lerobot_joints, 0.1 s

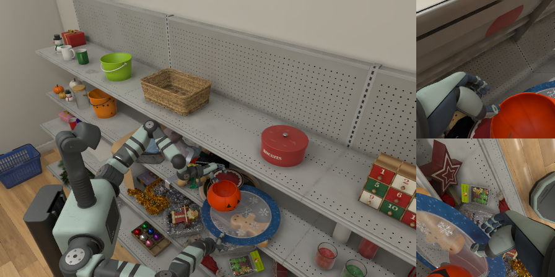R joints 91 20 67 89 23 9 100, 578 68 904, 55 83 -13, -7 -11 -99, 36, tips 13 15 105, 18 64 106, 3 64 105, -10 64 102. L joints 129 49 47 120 61 59 13, 586 305 1073, 66 4 -75, -62 -54 -57, 35, tips 13 -16 104, 18 -63 105, 3 -63 105, -10 -64 102. Torso joints 737. Camera 482 -791 2079, 3 82 -58, 100 -4 0
{"right_j1.pos": 90.7, "right_j2.pos": 20.1, "right_j3.pos": 67.2, "right_j4.pos": 89.5, "right_j5.pos": 22.7, "right_j6.pos": 8.7, "right_j7.pos": 99.6, "right_grip.pos": 45, "right_thumb_x.pos": 12.8, "right_thumb_y.pos": 14.7, "right_thumb_z.pos": 104.5, "right_index_x.pos": 17.7, "right_index_y.pos": 63.9, "right_index_z.pos": 105.7, "right_middle_x.pos": 3.4, "right_middle_y.pos": 63.6, "right_middle_z.pos": 105.0, "right_ring_x.pos": -10.4, "right_ring_y.pos": 63.7, "right_ring_z.pos": 102.3, "left_j1.pos": 129.3, "left_j2.pos": 48.5, "left_j3.pos": 47.5, "left_j4.pos": 119.9, "left_j5.pos": 61.0, "left_j6.pos": 59.3, "left_j7.pos": 13.1, "left_grip.pos": 43, "left_thumb_x.pos": 12.8, "left_thumb_y.pos": -15.6, "left_thumb_z.pos": 104.2, "left_index_x.pos": 17.6, "left_index_y.pos": -62.9, "left_index_z.pos": 105.3, "left_middle_x.pos": 3.5, "left_middle_y.pos": -63.1, "left_middle_z.pos": 105.1, "left_ring_x.pos": -10.4, "left_ring_y.pos": -64.0, "left_ring_z.pos": 102.2, "t1.pos": 737.2}

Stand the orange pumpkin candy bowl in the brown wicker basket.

{"right_j1.pos": 90.4, "right_j2.pos": 18.6, "right_j3.pos": 67.3, "right_j4.pos": 87.5, "right_j5.pos": 22.7, "right_j6.pos": 8.1, "right_j7.pos": 99.6, "right_grip.pos": 35, "right_thumb_x.pos": 12.8, "right_thumb_y.pos": 18.7, "right_thumb_z.pos": 104.5, "right_index_x.pos": 17.7, "right_index_y.pos": 57.9, "right_index_z.pos": 105.7, "right_middle_x.pos": 3.4, "right_middle_y.pos": 58.6, "right_middle_z.pos": 105.0, "right_ring_x.pos": -10.4, "right_ring_y.pos": 58.7, "right_ring_z.pos": 102.3, "left_j1.pos": 127.3, "left_j2.pos": 46.9, "left_j3.pos": 47.7, "left_j4.pos": 117.8, "left_j5.pos": 63.2, "left_j6.pos": 59.8, "left_j7.pos": 16.4, "left_grip.pos": 43, "left_thumb_x.pos": 12.9, "left_thumb_y.pos": -15.2, "left_thumb_z.pos": 104.2, "left_index_x.pos": 17.6, "left_index_y.pos": -62.5, "left_index_z.pos": 105.4, "left_middle_x.pos": 3.5, "left_middle_y.pos": -63.3, "left_middle_z.pos": 105.1, "left_ring_x.pos": -10.4, "left_ring_y.pos": -63.0, "left_ring_z.pos": 102.2, "t1.pos": 737.2}
